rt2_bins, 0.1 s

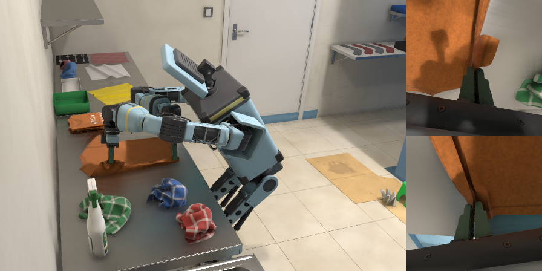R 316 101 930, 0 27 -96, 1 -96 -27, 5. L 605 130 974, 13 18 -97, 0 98 19, 3. Base. Camera 715 1669 1887, -29 -84 -46, -95 31 3

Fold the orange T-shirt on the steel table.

0 128 126 129 134 127 128 239 128 120 129 132 125 127 253 128 128 128
